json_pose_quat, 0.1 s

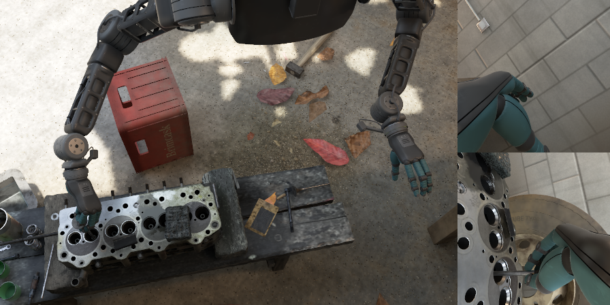R 367 -641 220, 46 -44 -77, 81 57 16, 2, tips 15 37 124, 23 55 125, 6 53 124, -10 42 58. L 449 251 279, 70 5 -71, -71 -5 -70, 96, tips 15 12 123, 21 -106 124, 4 -106 125, -13 -107 122. Base. Camera 838 -327 1432, -45 9 -89, 20 98 0
{"right": {"position": [0.367, -0.641, 0.220], "rotation": [0.329, 0.458, 0.821, -0.085], "gripper": 0.002, "thumb": [0.015, 0.037, 0.124], "index": [0.023, 0.055, 0.125], "middle": [0.006, 0.053, 0.124], "ring": [-0.010, 0.042, 0.058]}, "left": {"position": [0.449, 0.251, 0.279], "rotation": [0.278, -0.678, 0.630, -0.257], "gripper": 0.096, "thumb": [0.015, 0.012, 0.123], "index": [0.021, -0.106, 0.124], "middle": [0.004, -0.106, 0.125], "ring": [-0.013, -0.107, 0.122]}, "base": [0.000, 0.000, 0.000]}

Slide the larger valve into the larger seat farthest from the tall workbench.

{"right": {"position": [0.373, -0.636, 0.216], "rotation": [0.322, 0.453, 0.825, -0.100], "gripper": 0.000, "thumb": [0.016, 0.041, 0.123], "index": [0.023, 0.052, 0.124]}}
